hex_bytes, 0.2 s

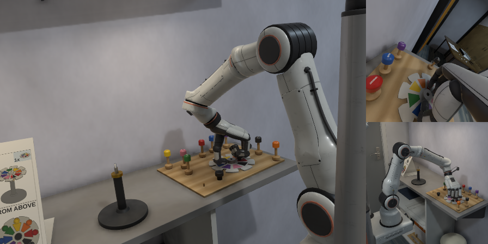R 145 459 1062, 0 100 0, 94 0 34, 24, tips 23 35 155, 24 98 155, 9 62 106, -14 57 93, -30 56 84. Base. Camera 469, -2 26 97, 100 10 0

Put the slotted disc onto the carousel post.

800800800800800800D9C80C83A7FF8077D77F9800800800800800800800800800800800800
